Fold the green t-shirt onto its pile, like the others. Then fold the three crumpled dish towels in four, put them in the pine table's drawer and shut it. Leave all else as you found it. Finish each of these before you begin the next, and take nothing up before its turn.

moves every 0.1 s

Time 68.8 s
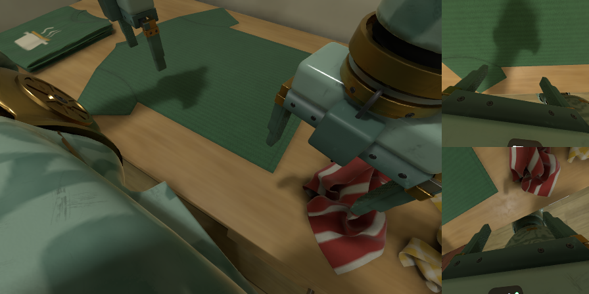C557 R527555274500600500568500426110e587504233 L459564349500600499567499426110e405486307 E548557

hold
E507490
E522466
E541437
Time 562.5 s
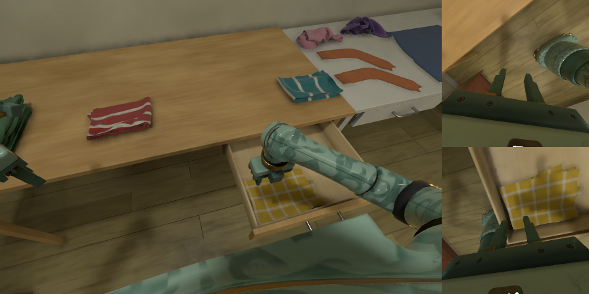C556 R534641313500600500597500525033e598595279 L392604297500600500586500449039e364544230 E485556

R506472529500500500508
R506472533
R507472537500500500509
R508471540
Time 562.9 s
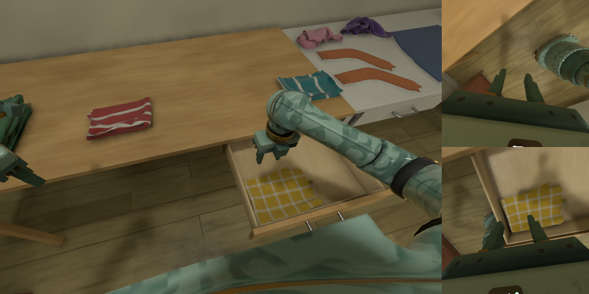C556 R536629327500600500597500525050e598588289 L392604297500600500586500449039e364544230 E485556

R507473539e493484523
R504483525e494492514
Re497498505
R501499501
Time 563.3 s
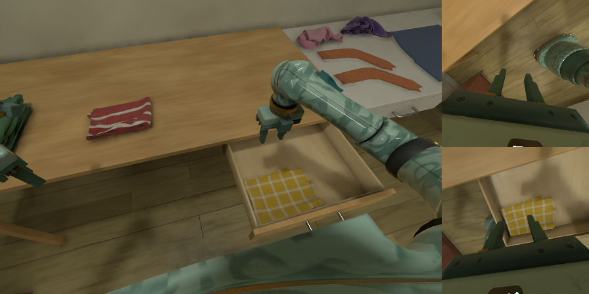C556 R538622337500600500597500525050e596584296 L392604297500600500586500449039e364544230 E485556

hold
R501500499500500500497
R506502498500500500497
R514504497500500500494
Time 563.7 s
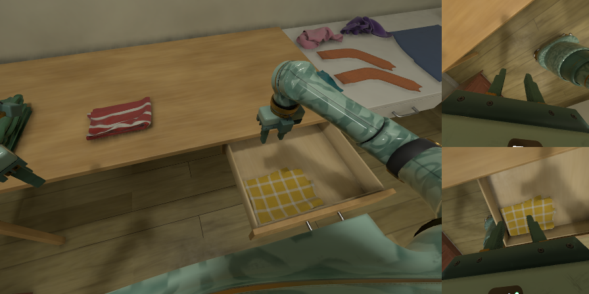C556 R540622337500600500597500525047e597584295 L392604297500600500586500449039e364544230 E485556

R524507496
R533511494500500500493e521502478
R539515493e524502472
R543519492500500500492e525500470
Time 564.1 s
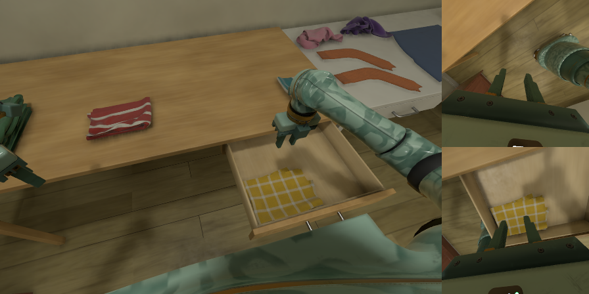C556 R552627335499600500597501525035e605584286 L392604297500600500586500449039e364544230 E485556

R544522491e524499469
R543524490500500499492e521498469
R541527490e517499470
R539530490500500499493
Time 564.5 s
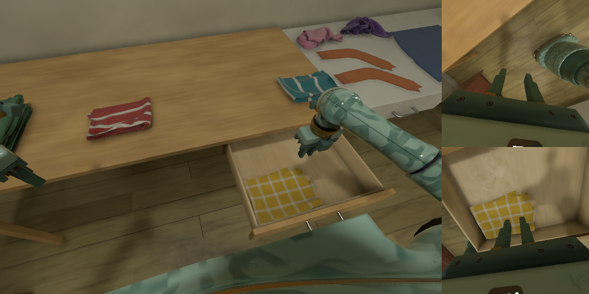C556 R570638331500600500597500525019e614584273 L392604297500600500586500449039e364544230 E485556

R536534490
R532535491501500500496
R526536490
R521535491500500499494
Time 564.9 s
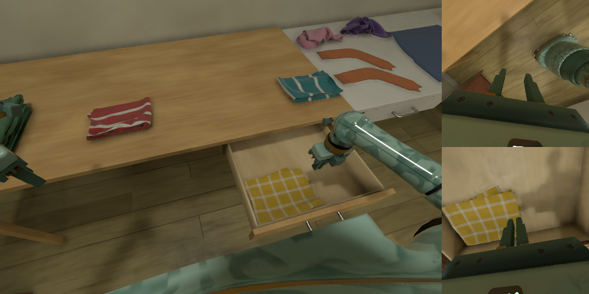C556 R584652327499600500597501525006e617585263 L392604297500600500586500449039e364544230 E485556

R516531492500500499500e494511488
R511527493
R507520495
R503513496
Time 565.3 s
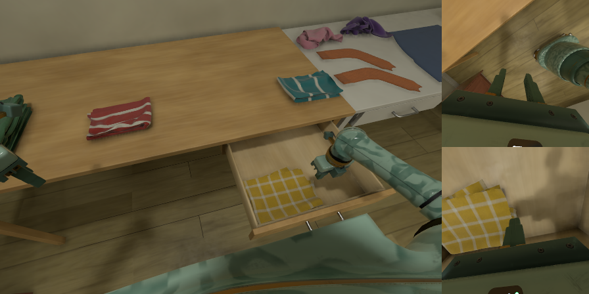C556 R589664325500600500597500525000e614589260 L392604297500600500586500449039e364544230 E485556

R501506498
hold
hold
R500499500
R500501500
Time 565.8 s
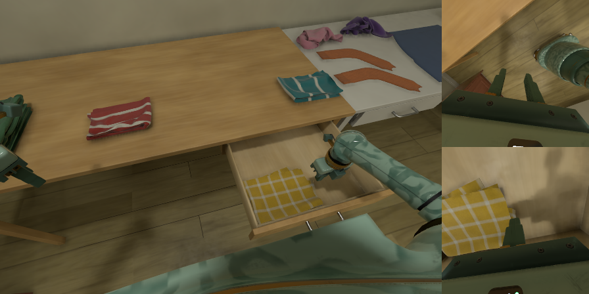C556 R589666324500600500597500525000e614589259 L392604297500600500586500449039e364544230 E485556

R501509500
R501517499
R501519499
R501516499
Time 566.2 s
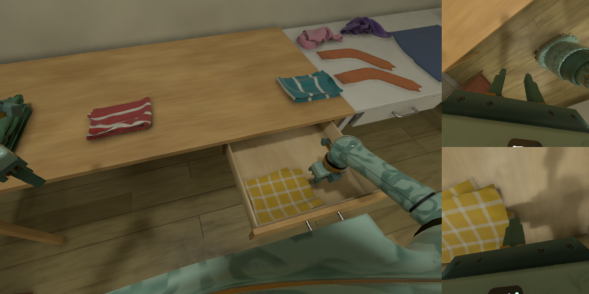C556 R590673324500600500597500525000e611592259 L392604297500600500586500449039e364544230 E485556

R500512500
R500509500
R500507500
R500505499
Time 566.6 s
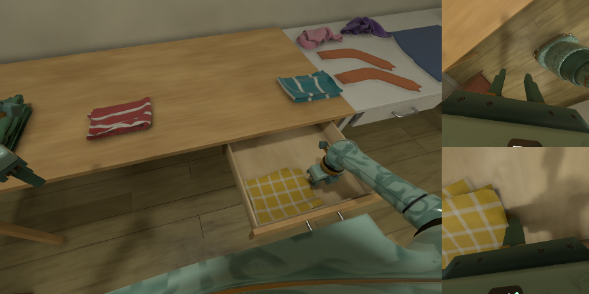C556 R590677324500600500597500525000e609594260 L392604297500600500586500449039e364544230 E485556

hold
R500501500
R500500500
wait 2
R500501500
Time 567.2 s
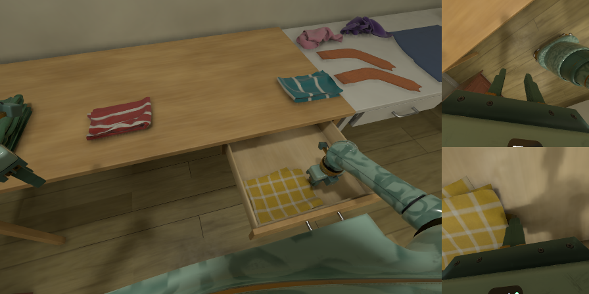C556 R590677324500600500597500525000e609594260 L392604297500600500586500449039e364544230 E485556

R500502500
R500502501
hold
R499500503
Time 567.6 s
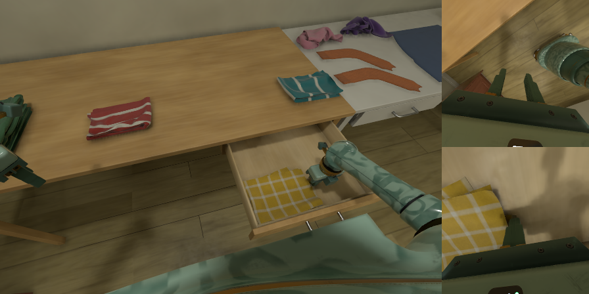C556 R590678324500600500597500525000e608595260 L392604297500600500586500449039e364544230 E485556

R498499505
R498499507
R497500508
R497500510
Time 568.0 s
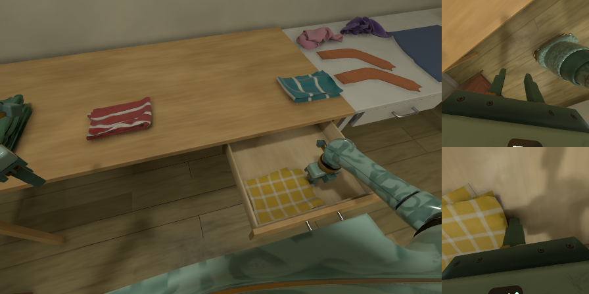C556 R589678327500600500597500525000e607595262 L392604297500600500586500449039e364544230 E485556

R497499512
R496499513
R496500514
R495500516
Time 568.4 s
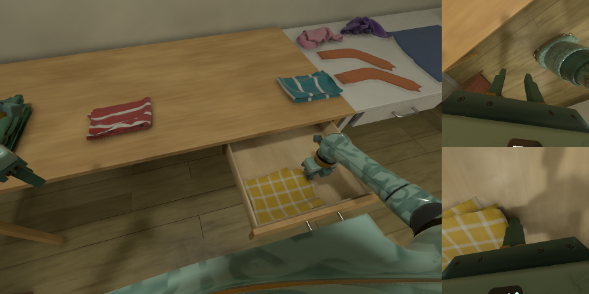C556 R587678333500600500597500525000e604596267 L392604297500600500586500449039e364544230 E485556

R495499516
R497499510
hold
R500500500
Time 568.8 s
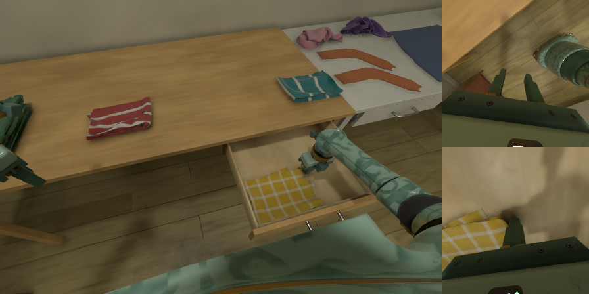C556 R586678337500600500597500525000e601597271 L392604297500600500586500449039e364544230 E485556

hold
R500499500
R501496498
R502494495
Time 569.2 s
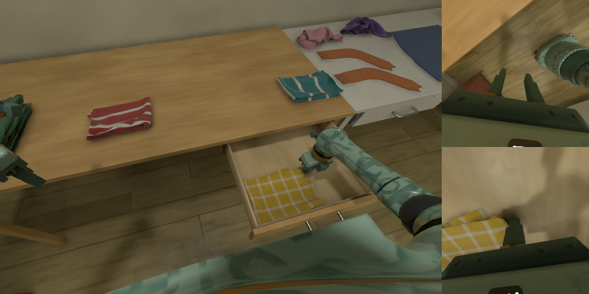C556 R586677337500600500597500525000e601597270 L392604297500600500586500449039e364544230 E485556

R503495490
R505497486
R506499481
R506500478
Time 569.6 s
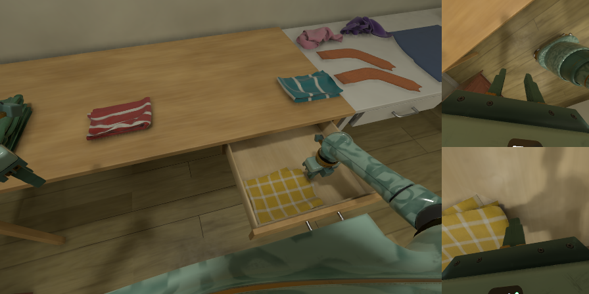C556 R588676330500600500597500525000e606595265 L392604297500600500586500449039e364544230 E485556

R506500480
R505500485
R503502491e502501492
R501503496
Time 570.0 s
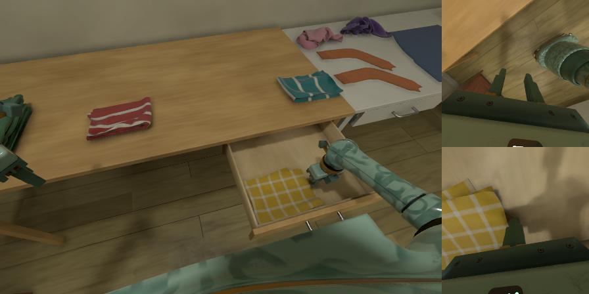C556 R590676325500600500597500525000e609594260 L392604297500600500586500449039e364544230 E485556

R500505498
R501506499
R500505499
hold
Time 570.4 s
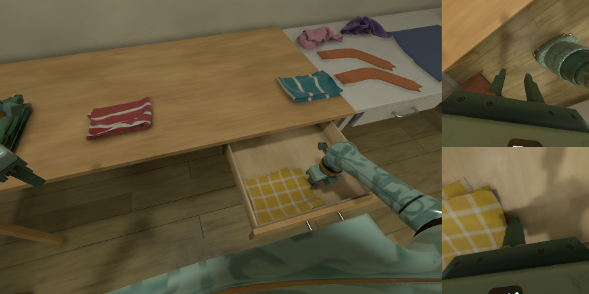C556 R590678324500600500597500525000e608595260 L392604297500600500586500449039e364544230 E485556

hold
R500501500
R500502500
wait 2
R500502501
R499501502
R499501504
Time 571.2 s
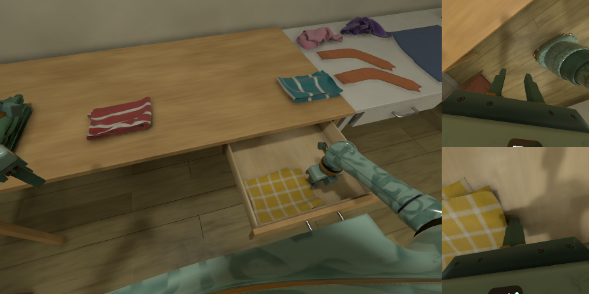C556 R590678325500600500597500525000e608595260 L392604297500600500586500449039e364544230 E485556

R499501505
R498501506
R498501507
R498501508
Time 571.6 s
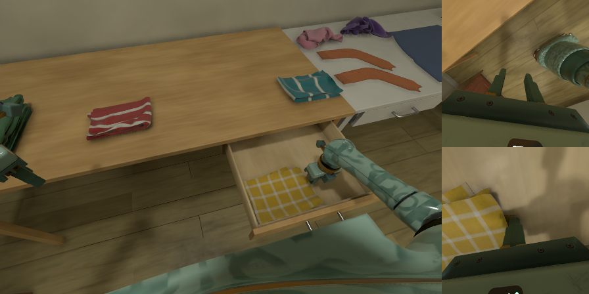C556 R589678327500600500597500525000e606596262 L392604297500600500586500449039e364544230 E485556

R497501508
R497501509
R497501510
R497501510
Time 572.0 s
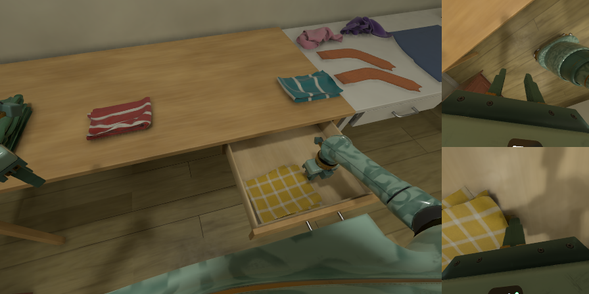C556 R588678331500600500597500525000e604597266 L392604297500600500586500449039e364544230 E485556

R496501511
R496501512
R496501512
R497501508
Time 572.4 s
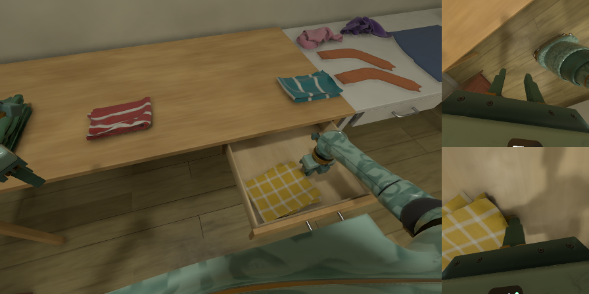C556 R587678336500600500597500525000e601597270 L392604297500600500586500449039e364544230 E485556

hold
hold
hold
R501492500
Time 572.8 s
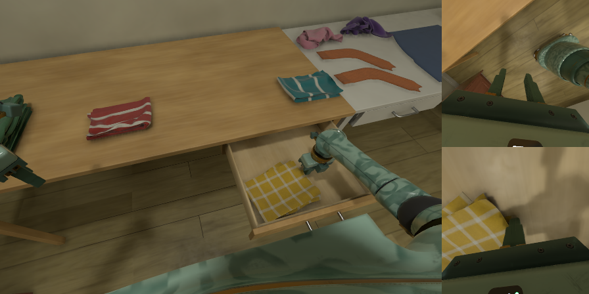C556 R586678337500600500597500525000e601597270 L392604297500600500586500449039e364544230 E485556

R501484501500500500510
R501483501500501500506
R499488501500502500509
R497491502500505500500
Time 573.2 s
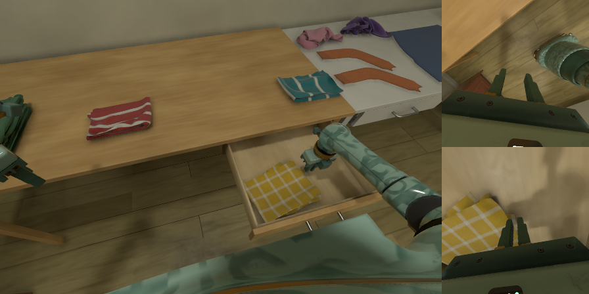C556 R586672337500600500597500523012e603596270 L392604297500600500586500449039e364544230 E485556

R496492503500508500515
R494493503500511500500
R492494504500513500519
R491495505500515500500
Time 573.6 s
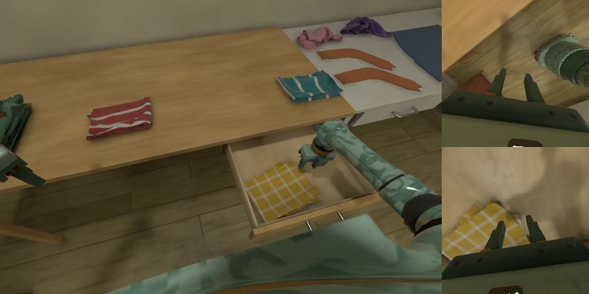C556 R583669339500600500600500506044e602596271 L392604297500600500586500449039e364544230 E485556

R490496506500517500519
R489497506500519500500
R489497506500519500519
R489498506500518500500
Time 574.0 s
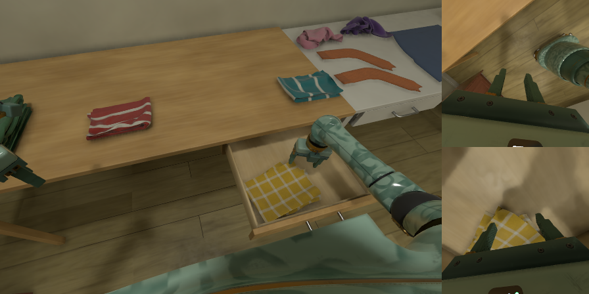C556 R579668341500600500598500478082e598598273 L392604297500600500586500449039e364544230 E485556

R488499505500518500519
R488498506500519500500
R489499505500518500500
R493499503501511500500
